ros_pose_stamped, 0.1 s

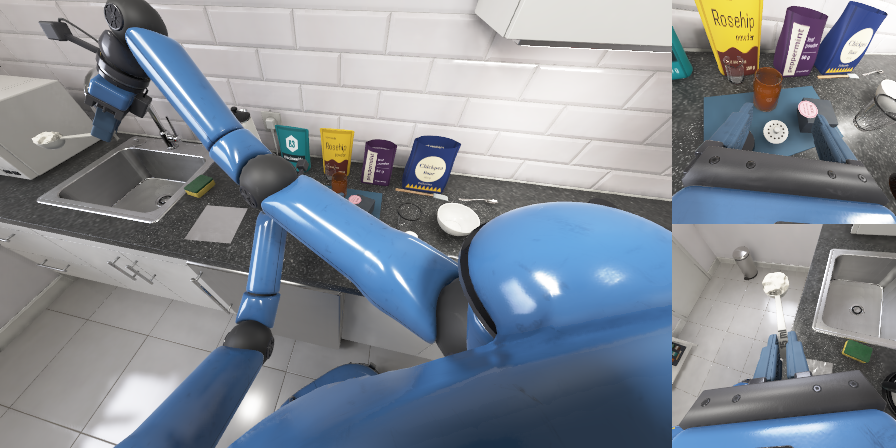R 710 166 376, 20 68 -70, 96 -28 0, 13. L 589 -277 114, 34 -81 -47, -91 -41 5, 83. Base. Head -29 50. Camera 98 -37 604, 56 -31 -77, -48 -88 0
right_pose: {position: {x: 0.7096, y: 0.1663, z: 0.3761}, orientation: {x: -0.739, y: -0.551, z: -0.310, w: 0.232}}
right_gripper: {position: 0.0132}
left_pose: {position: {x: 0.5886, y: -0.2770, z: 0.1141}, orientation: {x: 0.727, y: -0.455, z: 0.418, w: 0.298}}
left_gripper: {position: 0.0830}
base: {forward: 0.0000, left: 0.0000, turn_left: 0.000}
head: {pan: -0.500, tilt: 0.872}

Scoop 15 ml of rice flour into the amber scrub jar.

right_pose: {position: {x: 0.7103, y: 0.1663, z: 0.3747}, orientation: {x: -0.739, y: -0.551, z: -0.310, w: 0.232}}
right_gripper: {position: 0.0000}
left_pose: {position: {x: 0.5893, y: -0.2783, z: 0.1137}, orientation: {x: 0.727, y: -0.455, z: 0.418, w: 0.298}}
base: {forward: 0.0000, left: -0.0001, turn_left: 0.000}
